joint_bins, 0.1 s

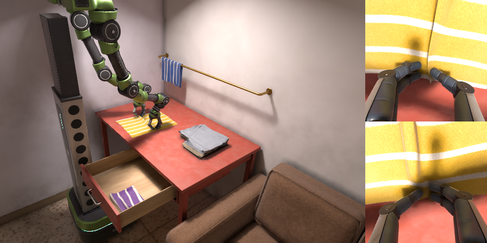R joints -14 13 55 10 -107 14, 429 -113 796, 1 1 -100, 100 -1 1, 13, tips 0 -15 143, 12 16 145, -12 15 145. L joints -12 12 58 9 -108 14, 425 134 796, 1 0 -100, -100 -4 -1, 16, tips 0 16 143, 12 -18 145, -12 -16 145. Torso joints 792. Base. Camera -394 -1556 1747, 53 70 -47, 81 -58 4

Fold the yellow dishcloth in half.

128 128 128 128 128 128 40 128 126 129 128 129 128 128 129 129 128 128 128 128 128 128 41 128 130 129 128 127 128 128 127 129 128 128 128 128
